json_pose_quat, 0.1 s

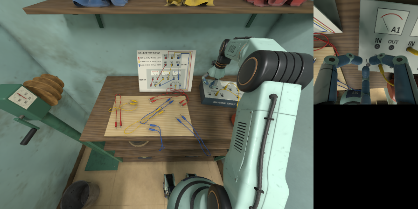R 587 -161 1023, 1 0 -100, -56 -83 0, 18, tips 0 -17 132, 15 9 132, -15 9 132. Base. Camera 47 209 1521, 60 -1 -80, -1 -100 0
{"arm": {"position": [0.587, -0.161, 1.023], "rotation": [0.000, -0.956, 0.295, -0.005], "gripper": 0.018, "thumb": [0.000, -0.017, 0.132], "index": [0.015, 0.009, 0.132], "middle": [-0.015, 0.009, 0.132]}, "base": [0.000, 0.000, 0.000]}

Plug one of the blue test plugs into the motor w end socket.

{"arm": {"position": [0.545, -0.122, 1.015], "rotation": [0.029, -0.956, 0.291, -0.010], "middle": [-0.015, 0.009, 0.133]}}
